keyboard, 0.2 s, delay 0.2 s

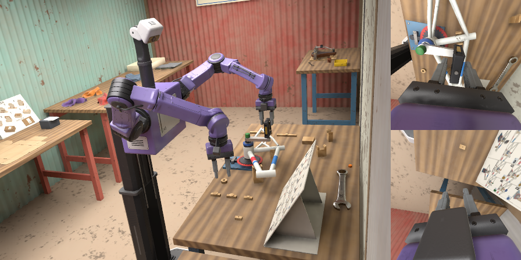R 18 651 1230, 0 100 0, 100 0 6, 35. L 283 682 1786, 0 100 0, 91 0 -40, 40. Base. Camera 933, -5 35 93, 99 13 0

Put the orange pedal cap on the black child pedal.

R> d45 r8 s22 k7 q10 l2 x1 L> r20 w15 q5
